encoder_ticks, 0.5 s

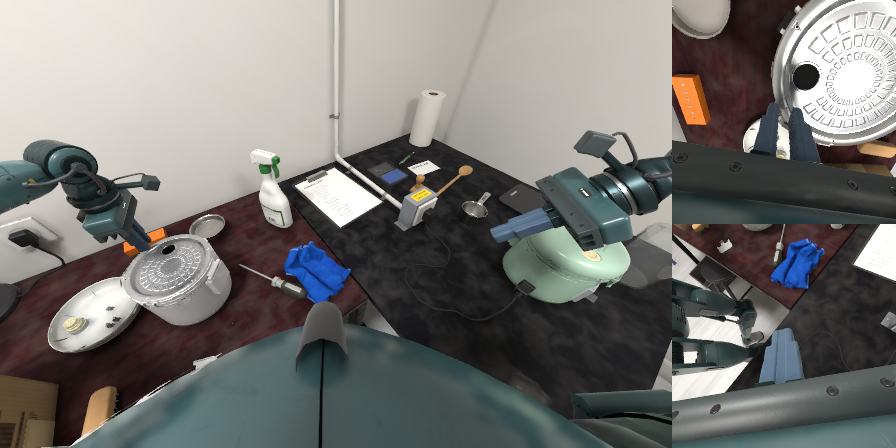R joints 85 97 -82 122 -49 68 -63, 336 -287 296, 11 70 -71, 99 -17 -1, 0. L joints 74 72 -78 96 -96 87 -46, 442 423 174, 0 2 -100, -93 -36 -1, 13. Torso joints 402. Base. Head -2 47. Camera 109 -3 579, 68 -3 -74, -4 -100 0
3018,3153,1109,3433,1491,2826,1336,0,2887,2872,1161,3139,955,3042,1529,13,402,0,0,2048,2020,2587

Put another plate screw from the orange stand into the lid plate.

3017,3153,1109,3433,1491,2825,1336,3,2895,2885,1190,3141,965,3052,2043,13,403,0,0,2048,2019,2587
